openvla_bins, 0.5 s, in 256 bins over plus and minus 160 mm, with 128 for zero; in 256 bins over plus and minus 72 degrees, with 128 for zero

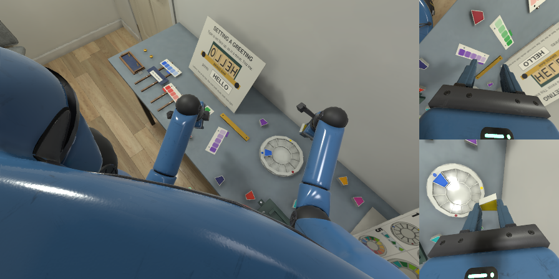R 402 -39 840, 12 11 99, 58 -81 2, 36. L -36 -82 846, 13 9 99, 12 -99 7, 53. Base. Head 25 65. Camera 936, 0 -42 -91

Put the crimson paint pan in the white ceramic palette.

128 128 128 128 128 128 72 128 128 128 128 128 128 143 131 132 132 128 128
